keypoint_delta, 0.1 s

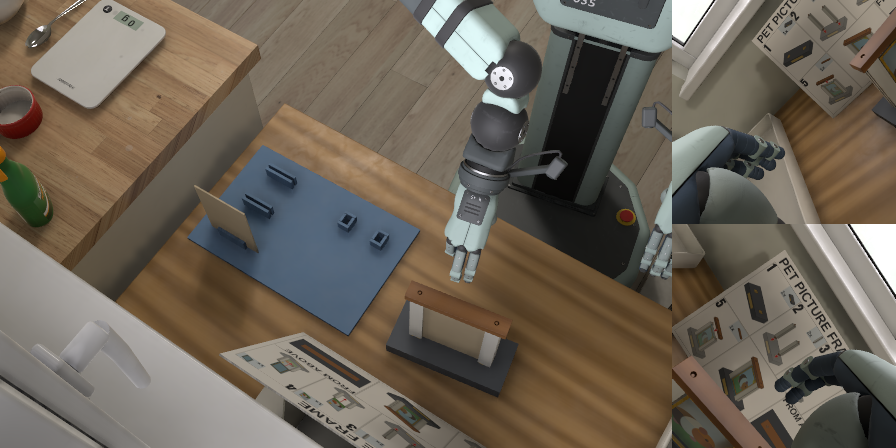R 113 1011 482, 0 100 -1, -40 -1 -91, 60, tips 13 3 105, 20 75 105, 5 76 105, -8 33 55. L 367 1009 497, 0 100 0, 42 0 91, 81, tips 13 10 103, 18 -89 104, 3 -89 105, -11 -90 102. Base. Camera 1311, -7 88 47, 100 8 0

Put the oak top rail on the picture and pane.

done
